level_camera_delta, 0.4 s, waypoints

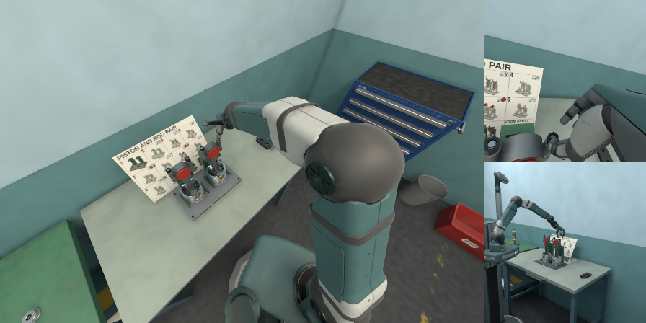R -106 511 504, -30 95 -2, -10 -1 99, 17, tips 15 25 124, 15 69 126, 7 43 74. Base. Head 26 55. Camera 841, 0 82 57, 100 0 0

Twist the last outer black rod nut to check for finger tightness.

R496500499523428449499t500500500i500500500m500500500 B500500500
